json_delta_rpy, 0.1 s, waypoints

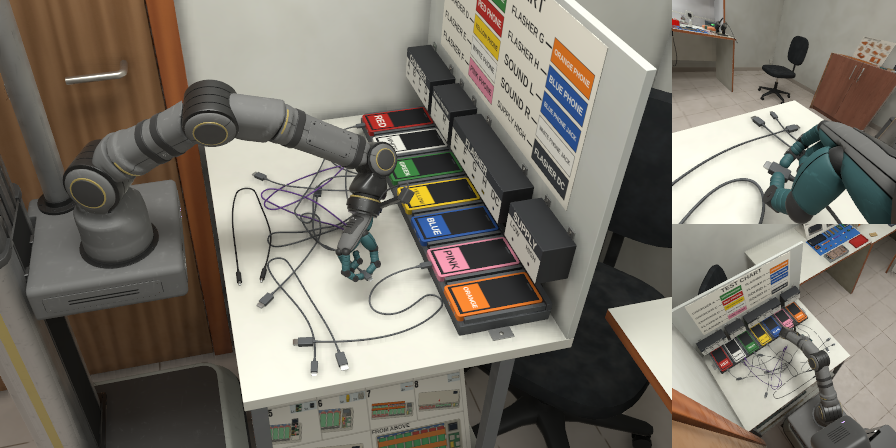R 494 -214 855, 20 -45 -87, -91 -41 0, 3, tips 16 27 90, 15 48 92, 6 38 52. Base. Camera 253 -1092 1760, 16 74 -65, 97 -22 -1

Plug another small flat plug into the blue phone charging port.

{"arm": {"position": {"x": 15.6, "y": 42.0, "z": 22.5}, "rotation": {"roll": 0.1, "pitch": 0.9, "yaw": 19.5}, "grip": 0.00, "thumb": {"thumb_x": 1.0, "thumb_y": 10.0, "thumb_z": -4.0}, "index": {"index_x": 2.0, "index_y": -9.0, "index_z": -5.0}, "middle": {"middle_x": 0.0, "middle_y": -0.5, "middle_z": 0.4}}, "base": {"forward": 0.0, "left": 0.1, "turn_left": 0.0}}
